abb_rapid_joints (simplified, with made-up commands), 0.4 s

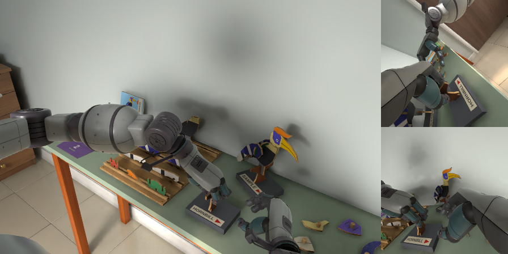R joints 34 42 0 125 61 -45 37, 673 -212 87, 26 74 -62, 95 -8 31, 36, tips 22 30 153, 34 86 154, 9 87 154. L joints 100 34 -73 113 66 -55 -25, 691 -92 74, 42 -7 -91, 6 100 -4, 0, tips 22 -46 152, 34 -68 154, 8 -67 154. Torso joints 348. Base. Camera 115 -422 697, 70 51 -51, 59 -80 1
T_ROB_R: MoveAbsJ [33.5,41.5,-0.3,124.5,60.9,-44.6,36.5], v10, fine, tool0;
T_ROB_R: g_MoveTo 35.7;
T_ROB_R: Set_thumb [21.7,30.1,152.9];
T_ROB_R: Set_index [33.6,85.9,154.4];
T_ROB_R: Set_middle [8.7,86.6,154.1];
T_ROB_L: MoveAbsJ [100.0,33.8,-73.4,112.6,65.7,-54.9,-25.1], v10, fine, tool0;
T_ROB_L: g_MoveTo 0.5;
T_ROB_L: Set_thumb [21.7,-46.3,152.4];
T_ROB_L: Set_index [33.8,-67.5,154.1];
T_ROB_L: Set_middle [8.4,-66.9,153.8];
Set_torso [348.1];
Set_base [0.0,0.0,0.0];

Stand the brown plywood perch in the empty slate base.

T_ROB_R: g_MoveTo 35.9;
T_ROB_R: Set_thumb [21.7,30.4,153.6];
T_ROB_R: Set_index [33.6,86.0,154.4];
T_ROB_R: Set_middle [8.7,86.6,154.5];
T_ROB_L: MoveAbsJ [99.7,33.9,-73.5,112.5,65.4,-54.6,-25.3], v20, fine, tool0;
T_ROB_L: g_MoveTo 0.0;
T_ROB_L: Set_thumb [23.6,-63.7,146.1];
T_ROB_L: Set_index [31.4,-59.0,150.7];
T_ROB_L: Set_middle [8.1,-58.3,149.7];
Set_base [-0.1,0.0,0.0];
